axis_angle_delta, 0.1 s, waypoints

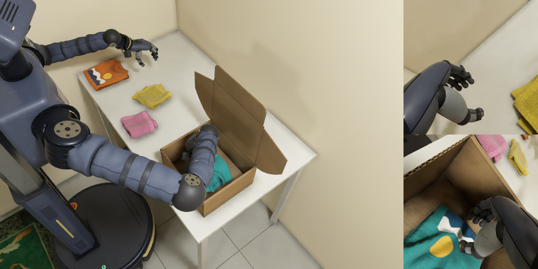R 464 -245 836, 14 -23 -96, -14 96 -25, 42, tips 15 18 124, 21 75 125, 4 75 125, -13 76 122, -27 77 109. L 556 295 903, 17 -1 -98, -98 9 -17, 50, tips 15 -14 125, 21 -79 125, 4 -79 125, -13 -80 122, -28 -82 109. Base. Camera 79 -804 1933, 34 48 -81, 81 -58 0

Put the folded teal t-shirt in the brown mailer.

right position: -0.1 -0.3 4.9; rotation: -0.99 -0.13 -0.04 0.6; gripper: 4.3; thumb: 0.0 -0.1 0.0; index: 0.0 0.0 0.0; middle: 0.0 0.0 0.0; ring: -0.1 0.0 0.0; little: 0.0 0.0 0.0
left position: 0.0 0.0 0.0; rotation: -0.41 0.29 0.87 0.5; gripper: 5.1; thumb: 0.0 0.0 0.0; index: 0.0 -0.1 0.0; middle: 0.0 0.0 0.0; ring: 0.0 0.0 0.0; little: 0.0 0.0 0.0
base: 0.0 0.0 0.1
